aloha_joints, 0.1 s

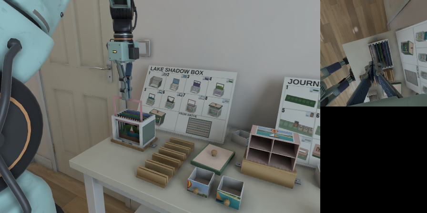R joints -6 35 24 84 -15 65 -56, 541 209 202, 0 -1 -100, 100 -1 0, 1. Torso joints 353. Base. Camera -20 -228 400, 83 45 -33, 47 -88 1
[-0.110, 0.615, 0.419, 1.460, -0.268, 1.128, -0.982, 0.01, 0.353, 0.000, 0.000, 0.000]

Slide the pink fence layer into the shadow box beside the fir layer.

[-0.115, 0.646, 0.408, 1.496, -0.284, 1.063, -0.970, 0.00, 0.353, 0.000, 0.000, 0.000]
